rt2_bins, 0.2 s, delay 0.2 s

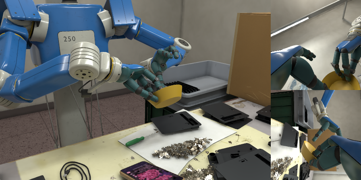R 625 55 917, 49 55 -68, -54 80 26, 0, tips 15 39 124, 23 50 126, 3 54 125. L 583 127 967, 89 -33 -32, -33 1 -94, 96, tips 16 12 123, 21 -106 124, 4 -106 126. Base. Camera 1134 -313 1155, -81 48 -33, 51 86 0

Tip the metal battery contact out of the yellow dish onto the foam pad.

0 125 103 123 127 150 121 255 128 128 128 128 128 128 128 128 128 128 128 128 128 128 128 0 128 128 128 128 128 128 128 128 128 128 128 128
